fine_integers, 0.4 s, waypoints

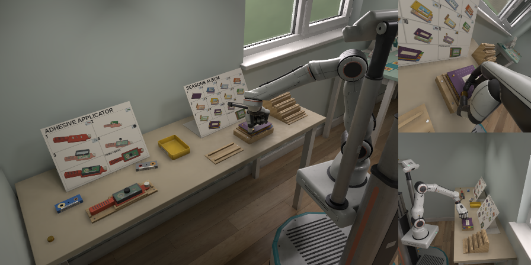R 469 282 57, 0 1 -100, 76 -65 -1, 5, tips 24 46 154, 26 83 157, 9 62 91, -14 58 81, -31 58 74. Base. Camera -716 944 924, 80 -25 -54, -32 -95 -4
46877,28198,5733,-28461,-13027,-134,548,2372,4553,15446,2609,8297,15673,934,6166,9083,-1390,5836,8085,-3076,5835,7360,0,0,0

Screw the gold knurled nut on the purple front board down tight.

46761,28205,5651,-30907,-5223,27,0,2526,5398,15100,2704,7436,15249,932,6413,8909,-1466,6082,7953,-3044,5875,7299,1,-2,2
